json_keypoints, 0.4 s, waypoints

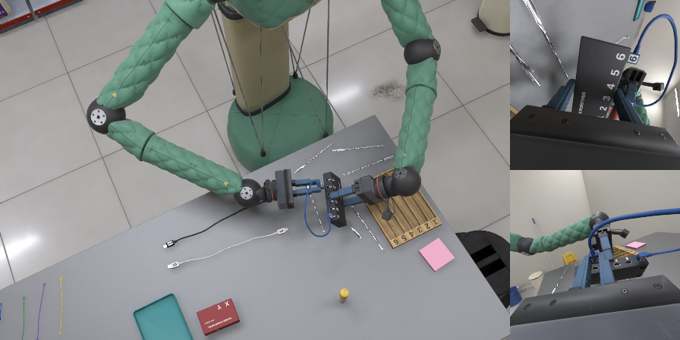R 660 -320 132, 52 85 5, 85 -52 1, 15. L 720 -275 75, -46 -76 -47, -26 -39 88, 70. Camera 1145 -764 1692, -37 19 -91, 57 82 -6
{"right": {"points": [597.7, -422.1, 125.7, 645.4, -310.8, 131.8, 675.1, -328.9, 132.0]}, "left": {"points": [774.5, -183.6, 131.1, 708.0, -292.0, 115.0, 731.0, -257.1, 35.6]}}

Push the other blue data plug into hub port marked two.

{"right": {"points": [600.6, -416.5, 125.0, 654.5, -309.0, 131.4, 671.6, -319.4, 131.4]}, "left": {"points": [774.7, -184.1, 132.4, 709.5, -290.5, 111.7, 729.9, -259.4, 41.3]}}
